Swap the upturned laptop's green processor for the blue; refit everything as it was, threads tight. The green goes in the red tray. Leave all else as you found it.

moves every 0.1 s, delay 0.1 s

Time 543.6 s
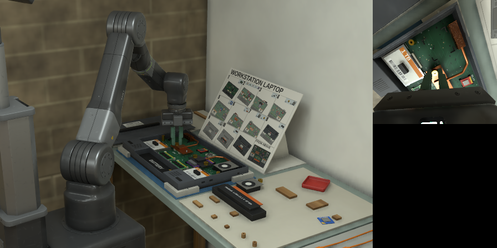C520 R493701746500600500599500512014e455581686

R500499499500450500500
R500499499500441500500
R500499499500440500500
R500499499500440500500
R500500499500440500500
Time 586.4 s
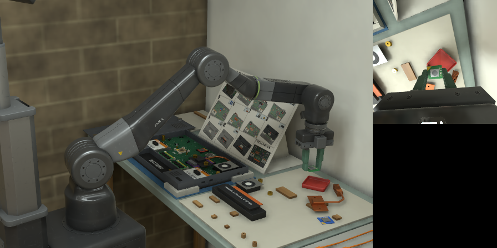C520 R603691671499600500595501530036e515603653

R508506503
R503505501
R500503500
hold
hold
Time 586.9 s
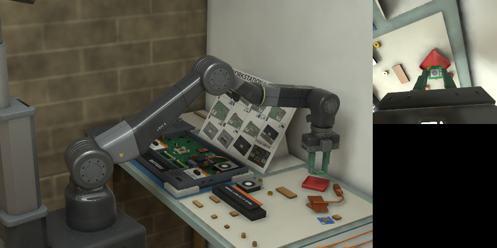C520 R607695672500600500596500529036e519609654

hold
hold
R498498501
R497498501
R497499501
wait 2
R499507501
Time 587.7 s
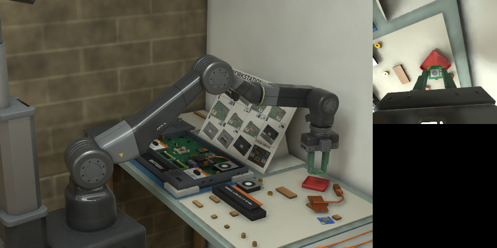C520 R606694672500600500596500529036e519609655

R500515501
R500520501
R499518500
R498514500
R499509500
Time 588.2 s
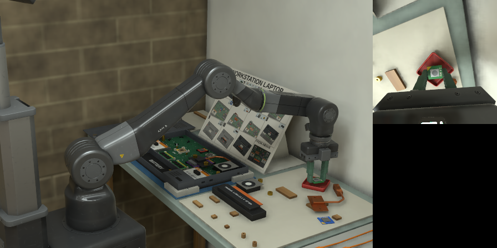C520 R607703673500600500596500529036e521612655

R499505500
R499503500
hold
hold
hold
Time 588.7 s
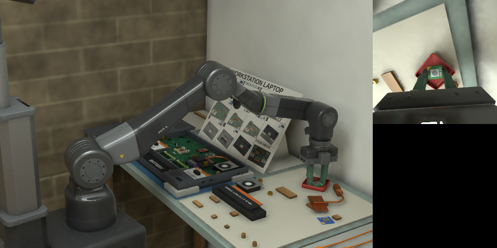C520 R607706673500600500596500529036e521613656

R498499500500500500510
R498499500500500500507
hold
R499499500
hold
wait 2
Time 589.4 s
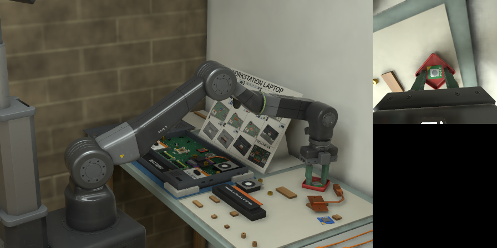C520 R607706673500600500596500529043e521613656

hold
R499489500
R499478498500499500507
R498469489500492500500
R497468479500484500500
R496474466500475500500
R495483456500467500500
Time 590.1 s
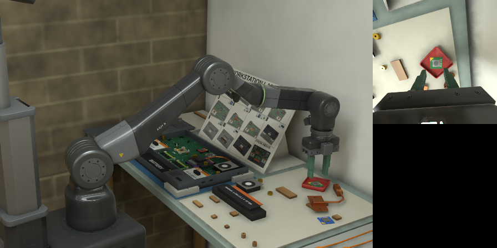C520 R606694668500600500592500540045e519607652

R495491450500463500500
R494496450500462500500
R494498450500462500500
R494499450500462500500
R494502450499462500500
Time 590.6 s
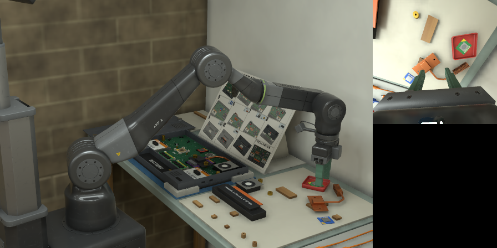C520 R604690643500600501547499588050e517598639

R495504452499463500500
R495507460500469500500
R496510469500476500500
R497512480499484500500
R498511489499492500500
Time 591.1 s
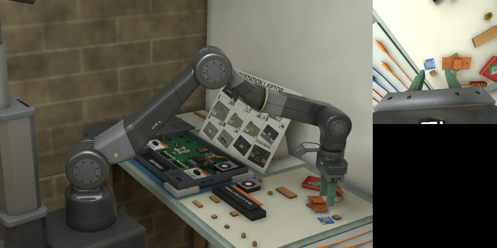C520 R602693619500600501488499599050e517597628

R498508496500496499500
R498506499
hold
R499500500
hold
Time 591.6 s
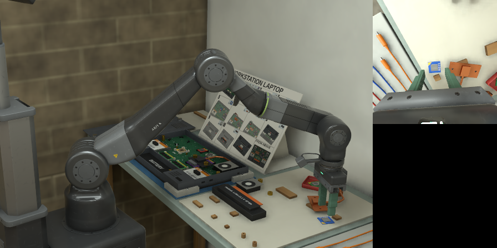C520 R601698616500600500479500598050e519598626

hold
R499506500
R499513500
R499516500
R498514500
R498510500
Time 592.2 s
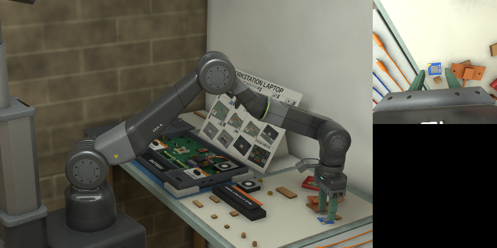C520 R602703616500600500480500598050e520600626

R499506500
R499504500
R499502500
hold
R498500500500500500482
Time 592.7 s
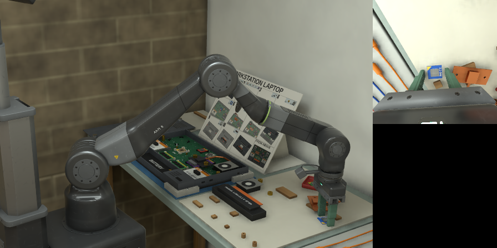C520 R602707616500600500480500598050e521602626

hold
hold
hold
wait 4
R499489501
R498476502500501500500
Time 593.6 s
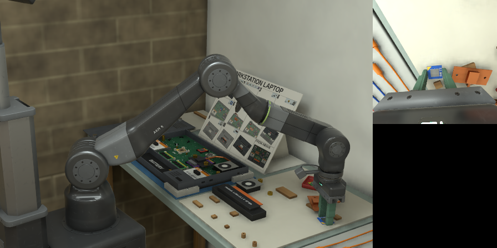C520 R601706616500600500480500598036e521602626

R491466509500503500500
R483464518500505500500
R474471529500508500500
R468481537500511500500
R464491541500512500500
